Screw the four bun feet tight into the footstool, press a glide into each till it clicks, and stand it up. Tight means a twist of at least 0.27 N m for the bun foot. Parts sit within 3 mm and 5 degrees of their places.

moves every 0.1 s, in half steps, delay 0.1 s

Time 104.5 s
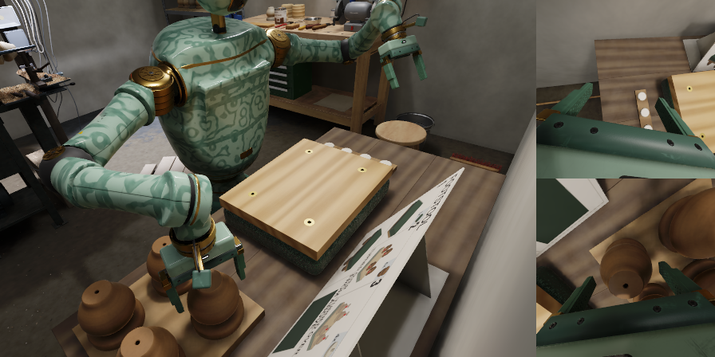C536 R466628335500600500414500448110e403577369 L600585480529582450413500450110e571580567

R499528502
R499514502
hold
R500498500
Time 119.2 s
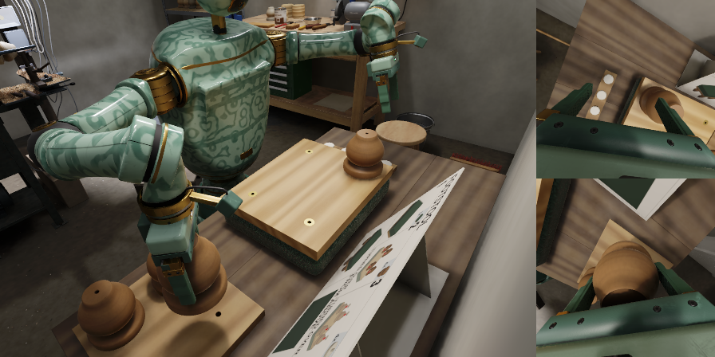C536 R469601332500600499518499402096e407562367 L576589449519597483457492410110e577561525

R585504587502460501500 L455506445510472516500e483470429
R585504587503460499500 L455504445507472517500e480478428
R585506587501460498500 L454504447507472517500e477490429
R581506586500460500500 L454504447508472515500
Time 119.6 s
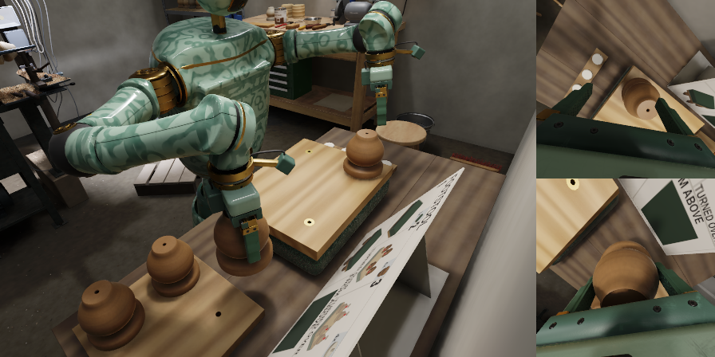C536 R488603351500600500547500411096e419563366 L566590437510599493479496402110e573556509

R572504576500464500500 L461504453508476513500
R561502564501470498500 L466502462506480513500
R544500546501480498500e543508504 L475500473503486509500
R528498530500486500500 L482500484501490504500
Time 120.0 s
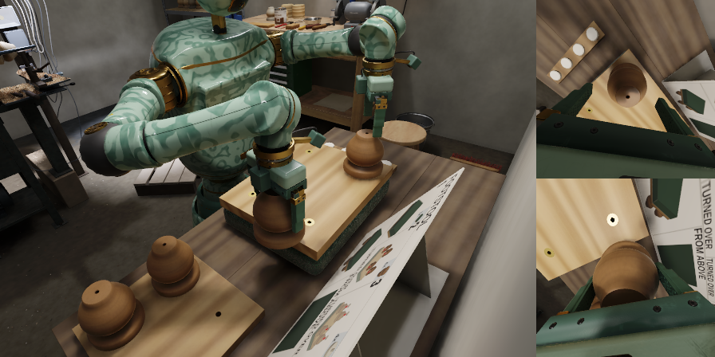C536 R502604364500600500565500424096e431564366 L559591428501600500495500400110e567556497

R514498515 L492500493
R506498508 L497500497499498502500
R501496504501498498500 L498498499
R499496502
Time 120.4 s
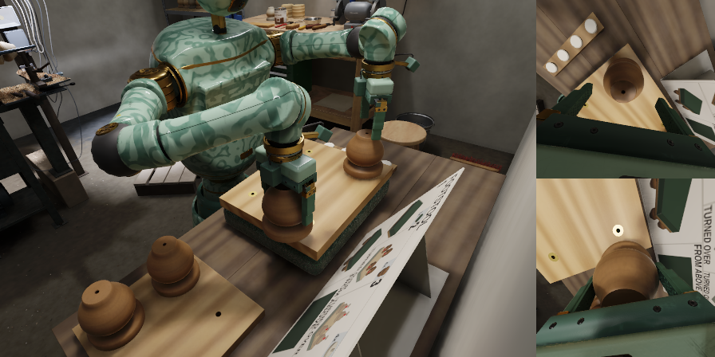C536 R504604366500600500568500426096e433564367 L558592427500600500498500400110e566556496

R497496501500500500500
hold
hold
R511500512 L499518504
R522502524 L497540508
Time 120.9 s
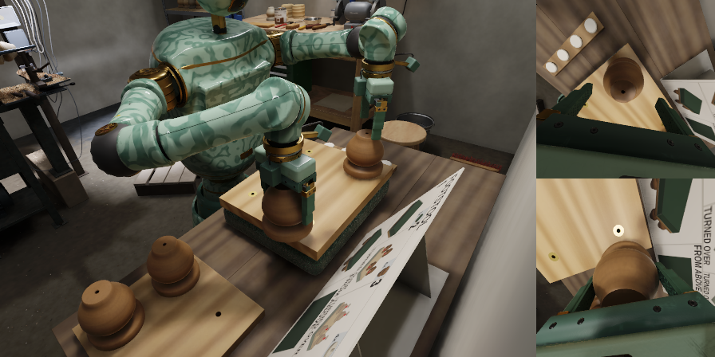C536 R504604366500600500568500426096e434564367 L558592427500600500498500400110e567557496

R534506537 L499558508
R544508544 L498568506501500498500
R543512544 L499566504
R532514536 L499556502
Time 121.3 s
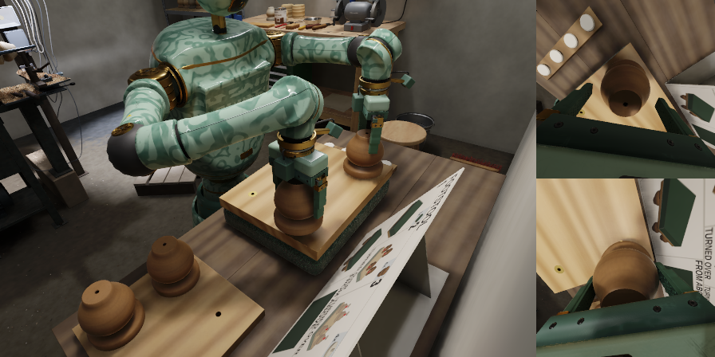C536 R512607374500600500568500426096e443565369 L557605428500600500498500400110e568567498

R518512521 L499538502
R506508508 L497522501
R499502502 L497510501
L497502501
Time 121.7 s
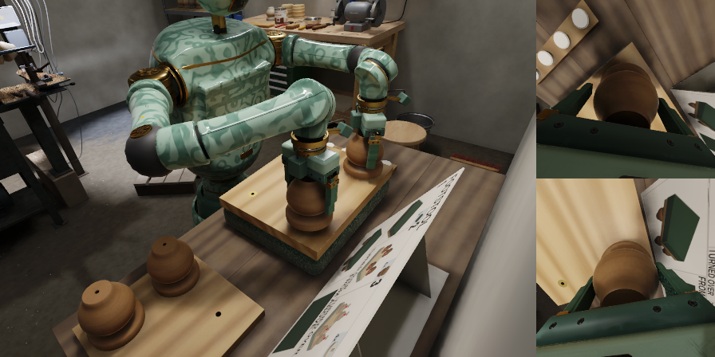C536 R516610378500600500568500426096e445567370 L558613428500600500498500400110e568570498

hold
hold
R497500501
R497504501
R499506502
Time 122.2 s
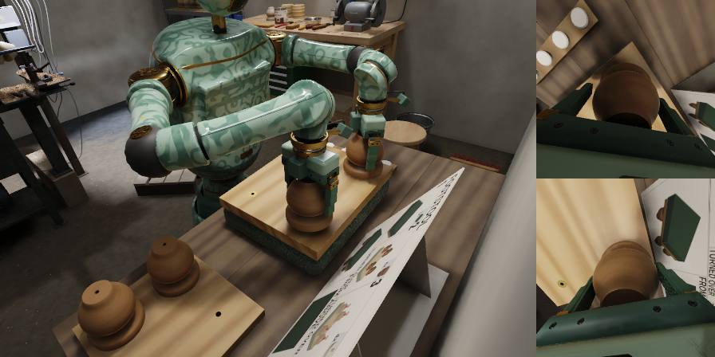C536 R516610378500600500568500426096e445568369 L557613428500600500498500400110e568571498

R499508502
R499508502
R500508500
R499508502
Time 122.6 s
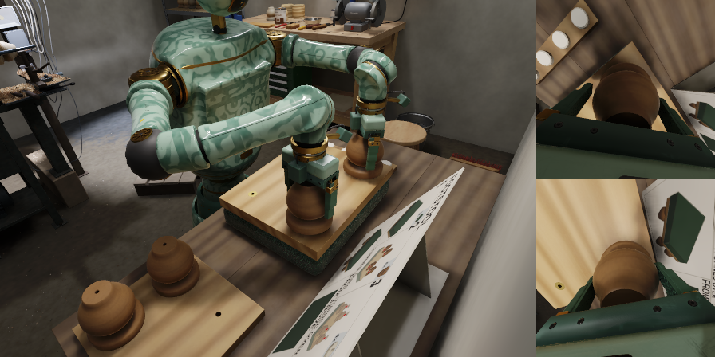C536 R516613378500600500568500427096e445569369 L557613428500600500498500400110e568571498

R497508501
R499496502
R497496501
hold
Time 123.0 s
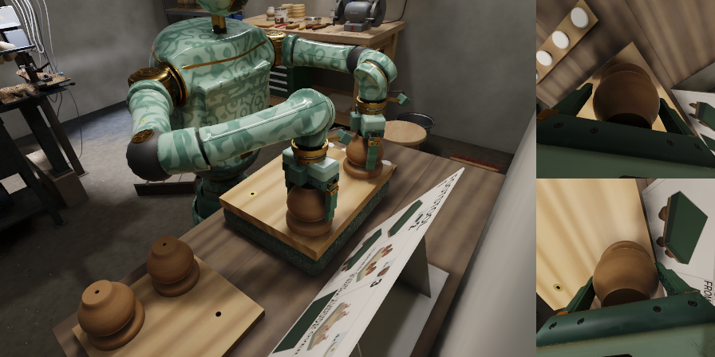C536 R516614378500600500568500427096e445569369 L557613428500600500498500400110e568571498

hold
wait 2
L497498501500500500460
L497498501500500500460
L499498502500500500460
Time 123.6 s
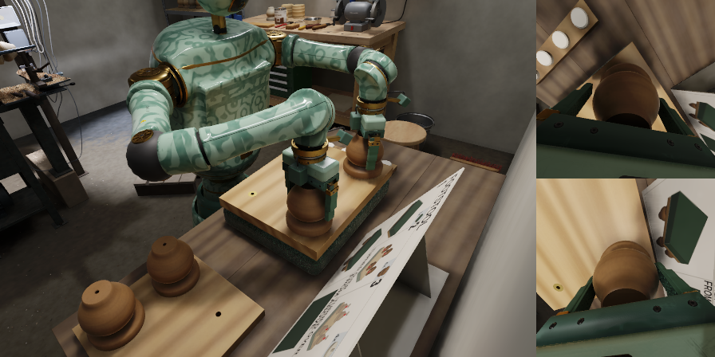C536 R516614378500600500568500427096e445569369 L557613428500600500498500400097e568571498

L499498502500500500490
L499498502500500500490
R497496501500526500500 L499498502500524500490
R497496501500568500500 L499498502500564500500
R497496501500594500500 L499498502501588498500
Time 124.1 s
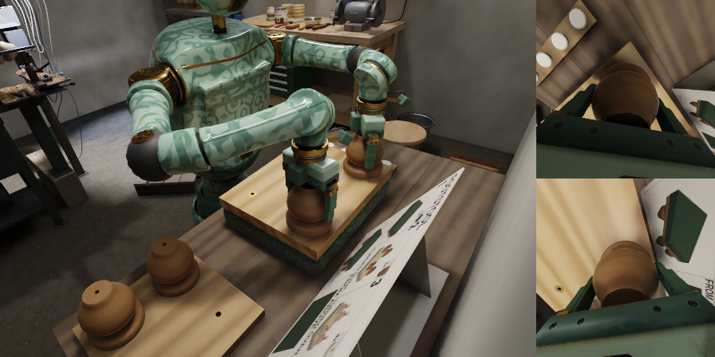C536 R516614378500600500556500417096e445570370 L557613428500600500484500401096e568569499

R497496501500600500500 L499498504501592498500
R497496501502600501500 L499498504501594498500
R497496501502600501500e500502500 L499498504501594498500
R497496503502600501500 L501498504501594498500
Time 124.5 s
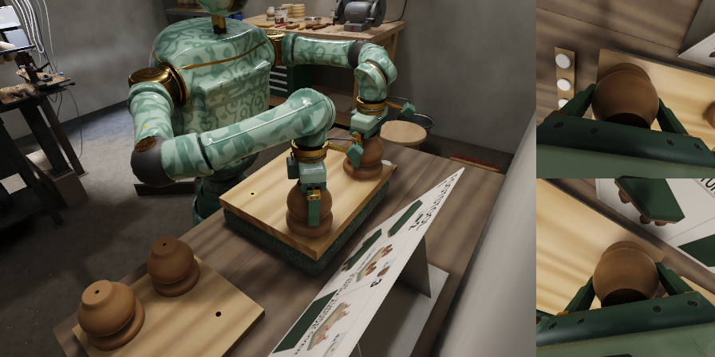C536 R516614378500600499484499401096e446573370 L557613427500600500424500435096e569565499

R497496503502600501500e500500500 L501498504501594498500
R497496503502600501500e498494499 L500498506501594498500
R499496504503598499500e498498499 L502498507501594498500
R499496504503600499500e498500499 L503498505501594498500
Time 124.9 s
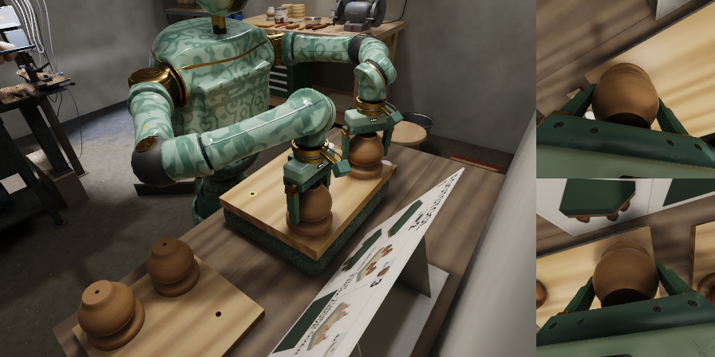C536 R516614377500600499420499440096e446572370 L557613427500600499400500501096e569561499

R499496504503600499500e498500499 L503498505501594498500
R501496504503598499500 L504498506501594498500
R501496504503598499500e498502499 L504498506499594497500e501490503
R501496504503600499500e496496499 L504498506499594497500
